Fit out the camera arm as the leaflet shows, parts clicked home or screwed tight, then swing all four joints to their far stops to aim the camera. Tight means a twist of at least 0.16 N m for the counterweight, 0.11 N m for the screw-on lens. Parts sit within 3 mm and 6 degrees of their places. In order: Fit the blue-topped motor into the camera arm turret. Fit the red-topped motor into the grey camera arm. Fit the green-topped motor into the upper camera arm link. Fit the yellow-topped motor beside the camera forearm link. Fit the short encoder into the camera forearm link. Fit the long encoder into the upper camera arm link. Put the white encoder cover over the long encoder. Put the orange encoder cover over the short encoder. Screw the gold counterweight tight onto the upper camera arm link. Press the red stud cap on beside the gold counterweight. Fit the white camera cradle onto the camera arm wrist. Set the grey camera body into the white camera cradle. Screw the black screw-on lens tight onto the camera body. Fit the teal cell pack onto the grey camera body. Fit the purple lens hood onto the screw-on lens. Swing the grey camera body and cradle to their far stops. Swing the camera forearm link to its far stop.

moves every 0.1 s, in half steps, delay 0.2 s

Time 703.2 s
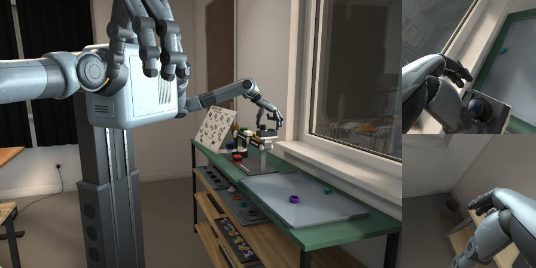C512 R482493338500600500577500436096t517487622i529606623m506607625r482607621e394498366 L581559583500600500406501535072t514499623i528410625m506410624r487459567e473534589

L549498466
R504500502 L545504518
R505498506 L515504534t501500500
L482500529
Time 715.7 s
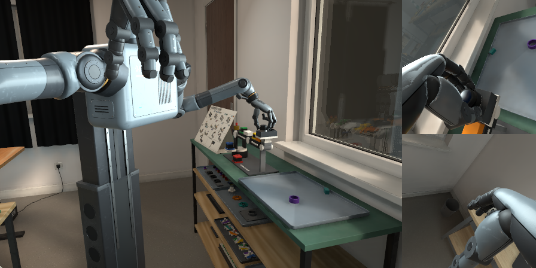C512 R481493337500600500577500436096t517487622i529606623m506607625r482607621e394498366 L576560584501600500413500549031t518476623i526430624m506425623r487459563e469534588

L502500503500516500500t499492498i500507498m500501499
L502500503500504500500t498490498m500503500r500500497
Lt498488497i499508498m500503499
Lt498487496i499509498m500503499r500499498
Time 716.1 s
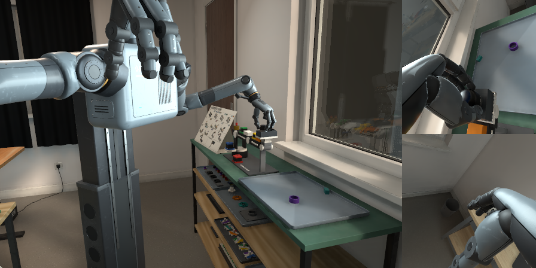C512 R481493337500600500577500436096t517487622i529606623m506607625r482607621e394498366 L575559583500600500424500565029t519475623i526431624m506427623r487459560e473532590

L502500503500514500500t498486496m500503499
L502500503500538500500t497485496i499511498m500505499r500499499
L504500502500550500500r500499499
L504500502500550500500r500499499
L505500503500536500500
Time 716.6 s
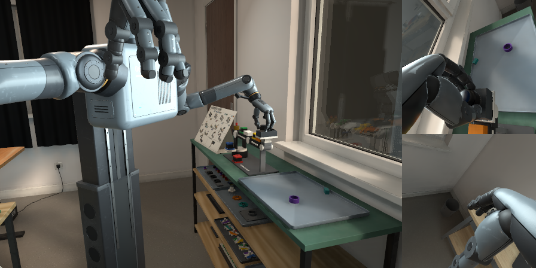C512 R481493337500600500577500436096t517487622i529606623m506607625r482607621e394498366 L575560583500600500432500574027t519474623i525432624m506428623r487458557e475531591

L505500503500518500500
Lt495486496
hold
Lt493486496
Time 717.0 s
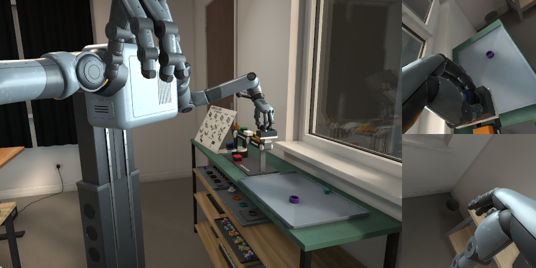C512 R481493337500600500577500436096t517487622i529606623m506607625r482607621e394498366 L575559583500600500453500588026t521474623i525433625m506429623r486457556e481528593

L504502502500514500500
L504502502500538500500
L505502503501552502500
L508502504501550502500
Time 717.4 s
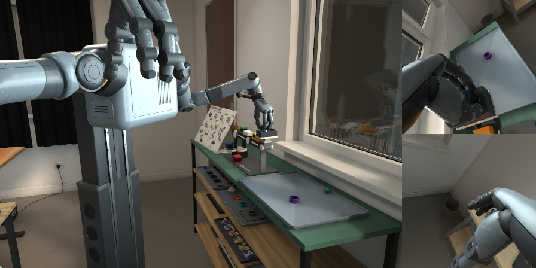C512 R481493337500600500577500436096t517487622i529606623m506607625r482607621e394498366 L574560583500600500460501592025t520473623i525434625m506429623r486457556e482528593

L510500503500536500500t492488496i500506498m500506498
L511500501499518498500
Lt490490497m500507498
L513500500
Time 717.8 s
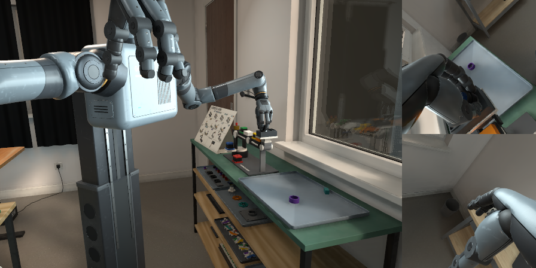C512 R481493337500600500577500436096t517487622i529606623m506607625r482607621e394498366 L574560584500600500489500599021t521470622i525436624m506428623r486457556e489525594

hold
Lt495495498i500502499m500504499
R506500501 Lt501500500i500499500m500501500
Lt500501500m500499500
Lt499502500i500498500m500498500
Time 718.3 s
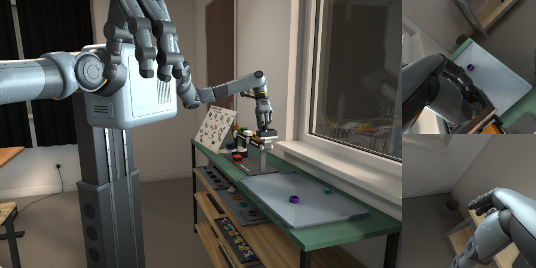C512 R481493337500600500577500436096t517487622i529606623m506607625r482607621e394498366 L574560584500600499490501599021t521470622i525437623m506428623r486457556e490525594

R507502499 Lt497502500i500498500m500497500
Lt497503500i500497500m500497500
R506500501 Lt495511501i501487501m500491501r500501504
L506500501t493515501i502483501r500502506
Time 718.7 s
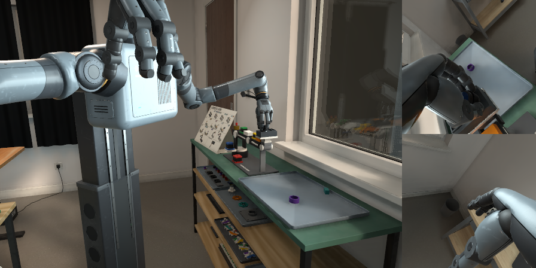C512 R481493337500600500577500436096t517487622i529606623m506607625r482607621e394498366 L574559584500600499490501600027t523473623i525434624m506426624r486457556e490524593

Lt493516500r500502508
Lt497508500i500495500m500499500
Lt500501500i500501500m500501500r500500504
L498500501
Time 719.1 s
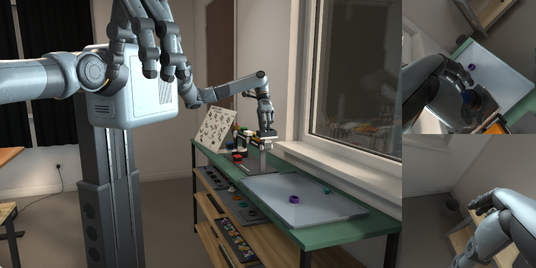C512 R482493337500600500577500436096t517487622i529606623m506607625r482607621e394498366 L576560583501600499490501600052t517487624i527418625m506418625r487459562e491524593

Lr500500502
hold
L502500499
hold
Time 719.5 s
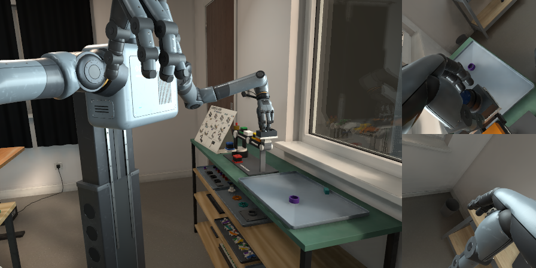C512 R481493337500600500577500436096t517487622i529606623m506607625r482607621e394498366 L575560584501600500490500600053t517488624i527419625m506418625r487459566e491524593

hold
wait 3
L499498498
hold
hold
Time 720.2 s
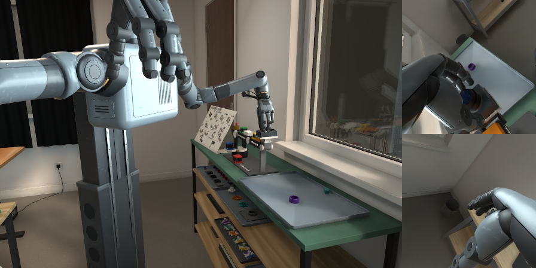C512 R482493337500600500577500436096t517487622i529606623m506607625r482607621e394498366 L576559584501600500490500600053t517488624i527419625m506418625r487460567e491524593

hold
L500472500
L498446501e502466516
L500436500e499450521
L499442498
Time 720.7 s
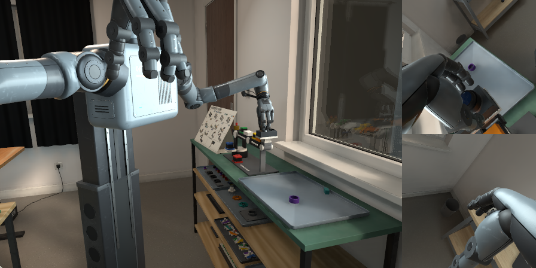C512 R482493337500600500577500436096t517487622i529606623m506607625r482607621e394498366 L575557584501600500490501600052t517488624i527419625m506418625r487460567e491524594

L499462498
hold
hold
hold
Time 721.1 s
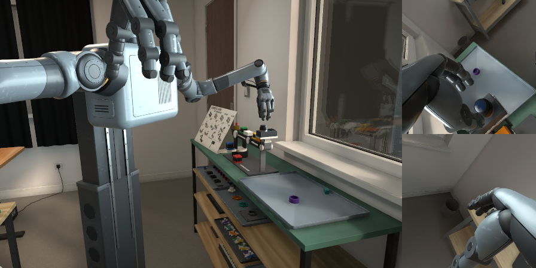C512 R482493337500600500577500436096t517487622i529606623m506607625r482607621e394498366 L575546583501600500490500600052t517488624i527419625m506418625r487460567e491517597

hold
Lt500502501i500496501m500505498
Lt500510501i501489501m500518489
Lt500519500i502482500m500531473
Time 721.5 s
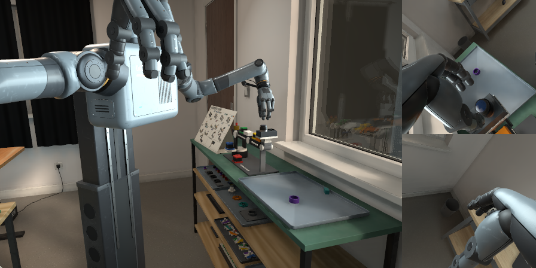C512 R482493337500600500577500436096t517487622i529606623m506607625r482607621e394498366 L575546584501600500490500600053t517488624i527419625m506419625r487460567e491517597

Lt500522498i501483499m500531459
Lt500516497i501486498m500520466
hold
Lm500503493
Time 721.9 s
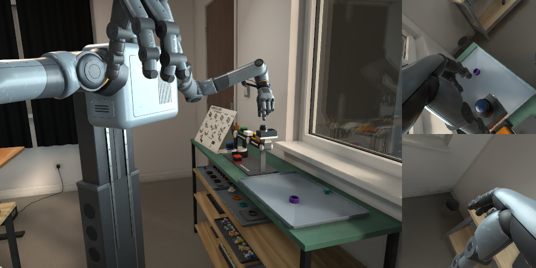C512 R482493337500600500577500436096t517487622i529606623m506607625r482607621e394498366 L575546583501600500490500600065t517508623i529399625m506453591r487460567e491517597

Lm500500494
hold
hold
L505498493502500499500t500490502i499504501
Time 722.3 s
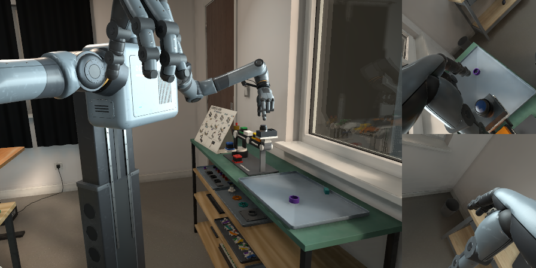C512 R482493337500600500577500436096t517487622i529606623m506607625r482607621e394498366 L575546583501600500490500600070t517513622i529395624m506456577r487460567e491517597

L512498480502500496500t500485502i499510501
L528508458501500489500t500483497i499512500
L541522436502500483500t500488494i499510499
L552534418503498478500t500489488i499508494
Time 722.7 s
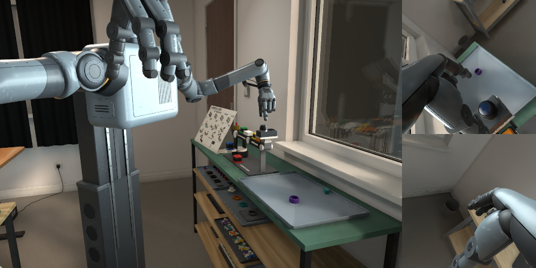C512 R482493338500600500577500436096t517487622i529606623m506607625r482607621e394498366 L577545581503600500490500600056t517502624i528403626m506456575r487460567e492517596

L558538405502498473500t500488486i499511487e510526487
L561540400502500470500t500493491i499512485
L562542402502500470500t500497495i499509489
L562542402502500470500t501498498i500503495
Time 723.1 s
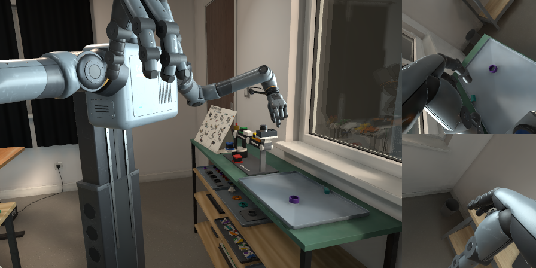C512 R482493337500600500577500436096t517487622i529606623m506607625r482607621e394498366 L589553563519598502489500599032t517486611i527418617m506456575r487460567e494522594

L562546404502498473500t500499499i500500501
L561554413501498476500i500501500
L560564424503500478500t500499500
L555572441502500480500
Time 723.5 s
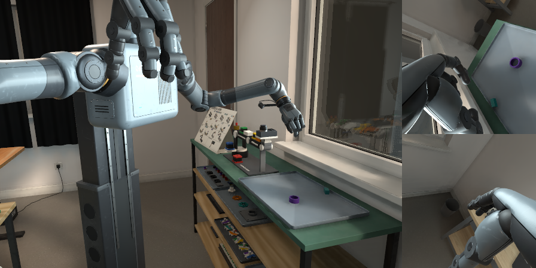C512 R482493337500600500577500436096t517487622i529606623m506607625r482607621e394498366 L603562542537593504488500599027t517483608i527423610m506456575r487460567e500527589

L552580456500500484500
L546586471500500490500
L541588480499500493500
L537588488501500494500
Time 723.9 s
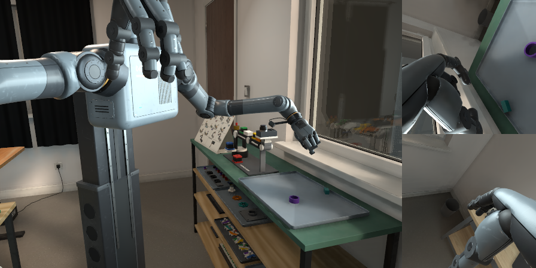C512 R482493337500600500577500436096t517487622i529606623m506607625r482607621e394498366 L615578530548588505488500599026t517483608i527425609m506456575r487460567e507534581

L535588495
L531586501
L530584502
L525572503
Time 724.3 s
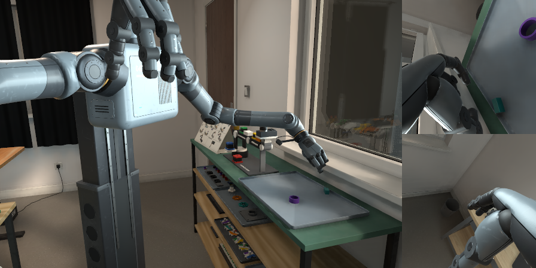C512 R482493337500600500577500436096t517487622i529606623m506607625r482607621e394498366 L624596528550587506488500599026t517483608i527425609m506456575r487460567e513540572

L518554501
L508528501
L501508502
hold
